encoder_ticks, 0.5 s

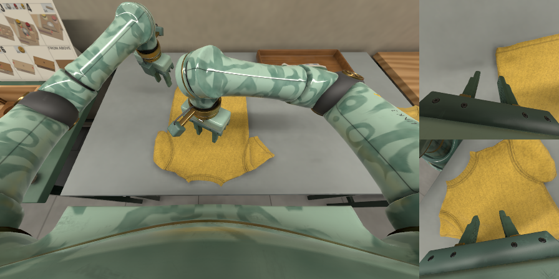R joints 83 11 -79 113 125 -133 -2, 371 8 899, 0 -2 -100, 50 86 -1, 45. L joints 75 26 -55 81 97 -123 58, 617 180 888, 19 0 -98, -45 -89 -8, 39. Torso joints 257. Base. Head 0 63. Camera 164 0 1271, 45 0 -89, 0 -100 0
2996,2169,1153,3338,3475,540,2029,45,2901,2339,1424,2972,3152,648,2707,39,257,0,0,2048,2048,2764

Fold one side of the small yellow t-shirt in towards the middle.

2929,2013,1160,3205,3416,485,1838,45,2905,2253,1421,2834,3053,732,2813,39,256,0,0,2048,2048,2764
